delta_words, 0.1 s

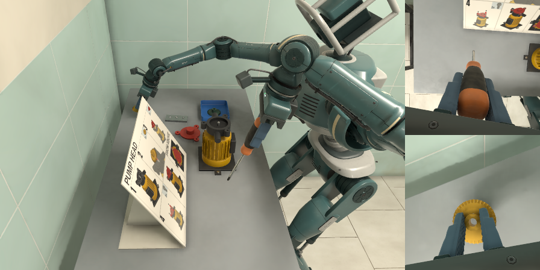R -268 742 1222, -45 89 4, 10 1 99, 21. L 132 425 572, -27 96 3, 13 0 99, 29. Base. Camera 808, 2 59 80, 100 -3 0

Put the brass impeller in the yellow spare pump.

R right 3 up 3 near 3 ccw 1 close 21 L right 0 close 29
